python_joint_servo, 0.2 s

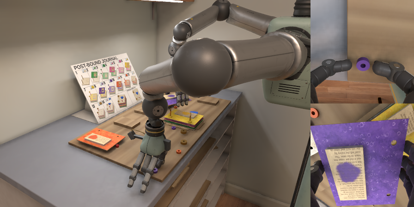R joints 110 11 -113 96 -70 17 24, 514 -28 974, 0 -2 -100, -86 50 -1, 111, tips 0 -66 145, 23 64 147, 0 63 147, -23 63 147. L joints 109 76 -128 123 -71 -7 -136, 377 390 874, 0 0 -100, -1 -100 0, 27, tips 0 23 129, 23 -102 129, 0 -22 131, -23 -103 129. Torso joints 750. Base. Camera 49 948 1373, 47 -80 -37, -86 -51 1
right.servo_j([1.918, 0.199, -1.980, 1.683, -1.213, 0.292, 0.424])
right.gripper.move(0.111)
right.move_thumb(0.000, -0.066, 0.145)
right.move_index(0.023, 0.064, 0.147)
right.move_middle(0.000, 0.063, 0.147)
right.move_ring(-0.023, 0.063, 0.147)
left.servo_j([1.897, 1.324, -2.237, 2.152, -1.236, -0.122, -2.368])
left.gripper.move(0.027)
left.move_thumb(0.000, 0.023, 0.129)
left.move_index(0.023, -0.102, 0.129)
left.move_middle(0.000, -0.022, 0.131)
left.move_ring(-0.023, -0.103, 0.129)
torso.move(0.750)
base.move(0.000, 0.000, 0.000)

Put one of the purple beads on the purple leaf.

right.servo_j([1.903, 0.226, -1.944, 1.737, -1.243, 0.267, 0.612])
right.gripper.move(0.096)
right.move_thumb(0.000, -0.061, 0.146)
right.move_index(0.023, 0.062, 0.148)
right.move_middle(0.000, 0.060, 0.147)
right.move_ring(-0.023, 0.059, 0.147)
left.gripper.move(0.028)
left.move_thumb(0.000, 0.024, 0.129)
left.move_index(0.023, -0.101, 0.130)
